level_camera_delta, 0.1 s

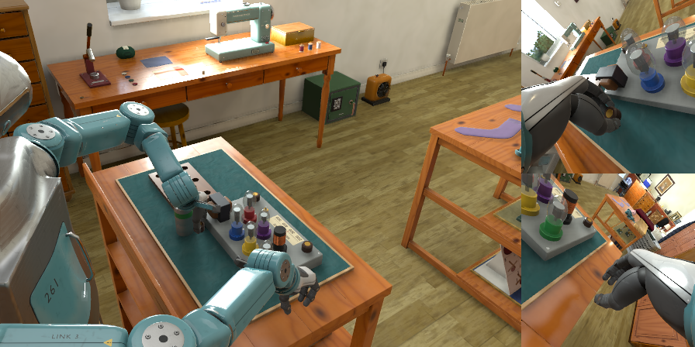R 103 811 674, 0 100 0, 76 0 65, 32, tips 15 23 125, 21 70 126, 4 70 126. L -146 813 945, 0 100 0, -8 0 -100, 23, tips 15 -28 124, 21 -66 125, 4 -67 124. Base. Camera 915, 2 56 83, 100 -3 0

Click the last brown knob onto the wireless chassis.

R500500500500500500501t500500500i500501500m500499500 L527459520500500500485t501485496i499509497m500503499
